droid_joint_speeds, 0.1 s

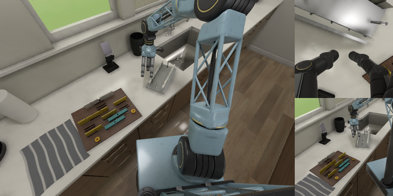R joints 13 37 30 95 -16 61 -146, 714 111 1039, -14 4 -99, -97 21 15, 22, tips 0 -24 176, 30 125 157, 0 21 178, -30 124 157. Torso joints 537. Camera 10 196 1676, 55 -6 -83, -11 -99 0

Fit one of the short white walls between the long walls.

[-0.24, -0.06, 0.21, 0.19, -0.10, -0.06, -0.09, 0.85, 0.000, 0.000, 0.000, 0.000, 0.000, 0.000, 0.000, 0.000, 0.000, 0.000, 0.000, 0.000, 0.000]
